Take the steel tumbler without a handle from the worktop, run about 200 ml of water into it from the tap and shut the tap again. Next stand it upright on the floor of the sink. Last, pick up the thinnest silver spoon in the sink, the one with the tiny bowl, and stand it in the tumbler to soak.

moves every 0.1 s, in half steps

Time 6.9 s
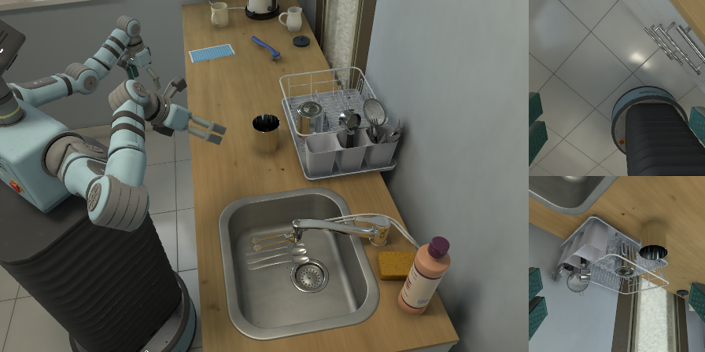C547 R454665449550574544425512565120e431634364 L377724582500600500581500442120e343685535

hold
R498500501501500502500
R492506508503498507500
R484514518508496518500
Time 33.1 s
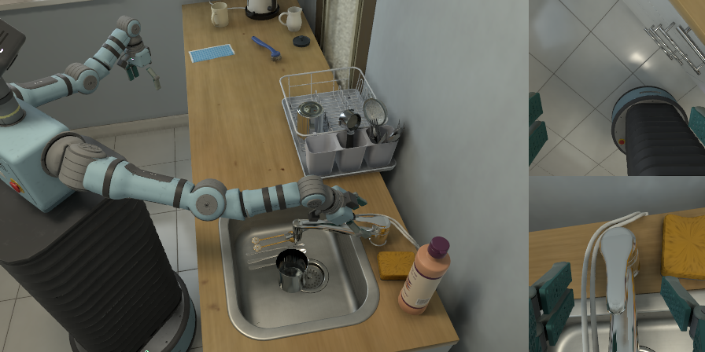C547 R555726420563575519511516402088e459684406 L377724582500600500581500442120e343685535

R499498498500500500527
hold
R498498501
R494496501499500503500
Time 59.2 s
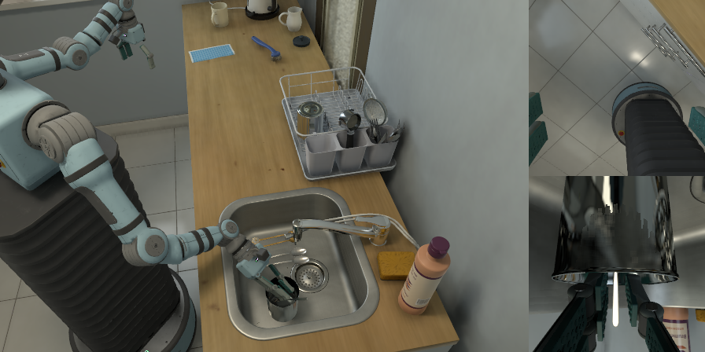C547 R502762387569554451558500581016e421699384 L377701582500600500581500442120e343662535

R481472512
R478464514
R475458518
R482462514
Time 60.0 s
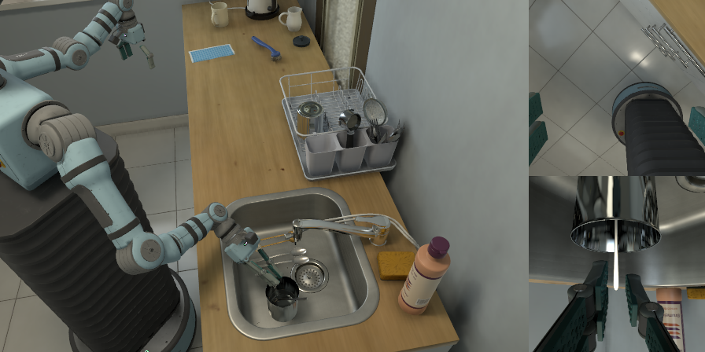C547 R495750392568555451558500581016e422694377 L377701582500600500581500442120e343662535

hold
R495488504500500500540
R487472510500500500540
R478450514500500500540
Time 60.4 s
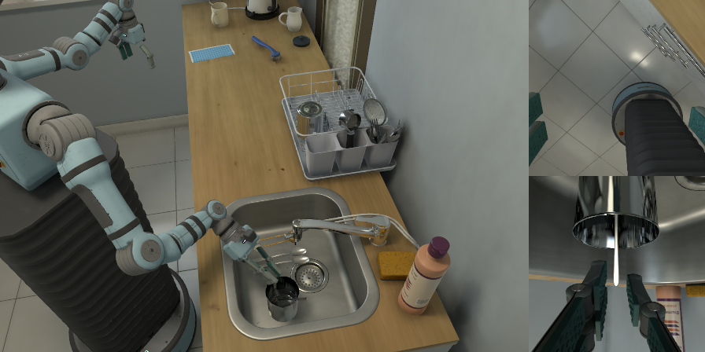C547 R494749392568555451558500581018e422693375 L377701582500600500581500442120e343662535

R472430521499500498540
R467422523499500498530
R468426523500502500500
R477444517
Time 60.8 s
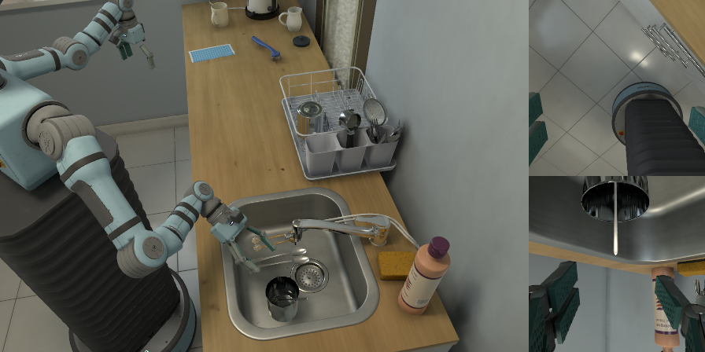C547 R487732398569555452558499582070e427685371 L377701582500600500581500442120e343662535

R487464510
R495482504
hold
hold
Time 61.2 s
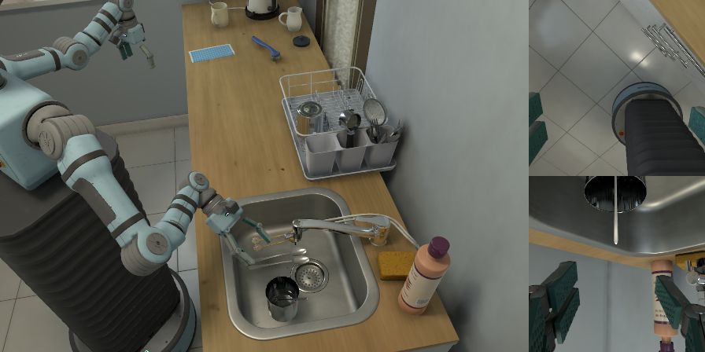C547 R485727399568555451558500581070e429683371 L377701582500600500581500442120e343662535

hold
hold
hold
hold
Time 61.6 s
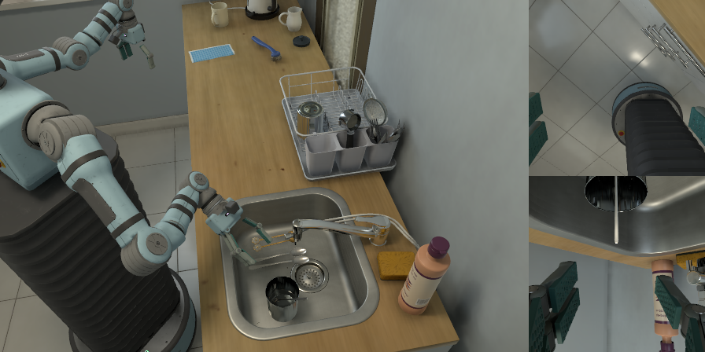C547 R485727399568555451558500581070e429683371 L377701582500600500581500442120e343662535

hold
hold
hold
hold
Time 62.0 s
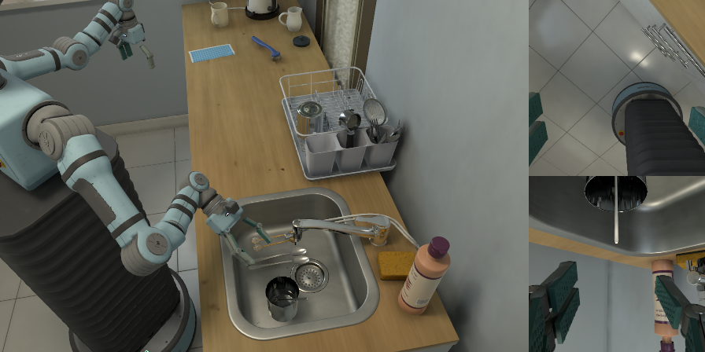C547 R485727399568555451558500581070e429683371 L377701582500600500581500442120e343662535

hold
hold
hold
hold
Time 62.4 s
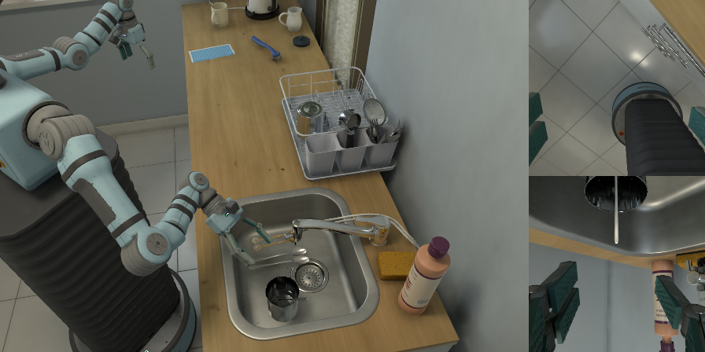C547 R485727399568555451558500581070e429683371 L377701582500600500581500442120e343662535

hold
hold
hold
hold
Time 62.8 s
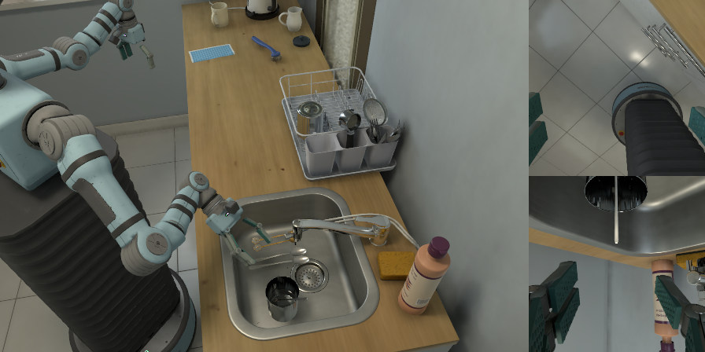C547 R485727399568555451558500581070e429683371 L377701582500600500581500442120e343662535

done
